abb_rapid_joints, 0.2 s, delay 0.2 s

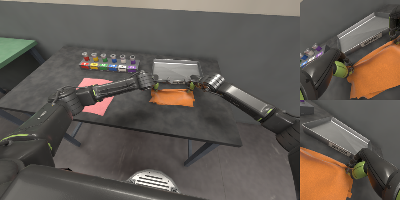R joints 62 36 -73 86 -141 52 -124, 615 -130 17, 10 18 -98, 99 8 11, 0, tips 16 34 124, 18 47 124, 6 44 68, -10 40 60, -21 40 55. L joints 60 27 -74 95 26 -70 77, 575 55 26, 12 -16 -98, -99 -8 -11, 0, tips 15 -38 124, 17 -53 125, 6 -45 64, -10 -43 57, -22 -41 52. Torso joints 427. Base. Head 10 52. Camera 98 12 539, 60 10 -79, 17 -99 0
T_ROB_R: MoveAbsJ [61.7,35.8,-73.0,86.3,-140.8,51.6,-123.8], vmax, fine, tool0;
T_ROB_R: g_MoveTo 0.0;
T_ROB_R: Set_thumb [16.2,33.8,123.8];
T_ROB_R: Set_index [17.8,47.4,124.1];
T_ROB_R: Set_middle [6.3,43.6,67.7];
T_ROB_R: Set_ring [-9.6,40.2,60.5];
T_ROB_R: Set_little [-21.1,39.8,54.7];
T_ROB_L: MoveAbsJ [60.5,27.1,-74.3,94.6,25.7,-69.6,76.8], vmax, fine, tool0;
T_ROB_L: g_MoveTo 0.0;
T_ROB_L: Set_thumb [15.3,-37.9,123.9];
T_ROB_L: Set_index [16.8,-53.1,124.5];
T_ROB_L: Set_middle [6.4,-44.9,64.4];
T_ROB_L: Set_ring [-10.1,-42.9,57.1];
T_ROB_L: Set_little [-21.5,-41.0,51.9];
Set_torso [427.3];
Set_base [0.0,0.0,0.0];
Set_head [9.6,52.0];

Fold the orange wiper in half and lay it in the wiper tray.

T_ROB_R: MoveAbsJ [63.2,36.5,-73.0,88.0,-137.7,54.8,-124.5], vmax, fine, tool0;
T_ROB_R: g_MoveTo 7.6;
T_ROB_R: Set_thumb [14.6,33.4,123.9];
T_ROB_R: Set_index [15.1,60.7,125.3];
T_ROB_R: Set_middle [6.3,43.4,74.2];
T_ROB_R: Set_ring [-9.6,39.3,63.5];
T_ROB_R: Set_little [-21.2,38.8,58.6];
T_ROB_L: Set_thumb [16.2,-44.0,121.9];
T_ROB_L: Set_index [17.6,-47.7,122.5];
T_ROB_L: Set_middle [6.4,-44.9,64.5];
T_ROB_L: Set_ring [-10.2,-43.0,57.0];
T_ROB_L: Set_little [-21.1,-41.0,52.0];
Set_base [-0.1,0.0,0.0];
